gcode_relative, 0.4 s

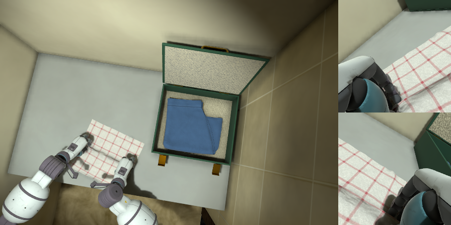R 548 -34 21, 0 1 -100, 90 -44 -1, 16, tips 21 36 154, 29 72 155, 6 72 155. L 657 185 21, 0 0 -100, -90 44 0, 13, tips 21 -39 154, 30 -75 155, 6 -71 155. Base. Camera 629 -265 1330, 15 0 -99, -2 -100 0

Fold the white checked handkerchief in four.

T1 G91 G1 X0.3 Y0.0 Z0.9 A0.0 B0.0 C0.0 S0.0
T1 M100 (thumb) 0.1 5.5 0.2
T1 M100 (index) 0.0 -8.2 -0.1
T1 M100 (middle) 0.0 -7.7 -0.3
T2 G91 G1 X0.0 Y0.0 Z0.0 A0.0 B0.0 C0.0 S0.4
T2 M100 (thumb) 0.9 -5.2 -0.8
T2 M100 (index) 0.0 7.7 -0.4
T2 M100 (middle) 0.0 6.2 -0.3
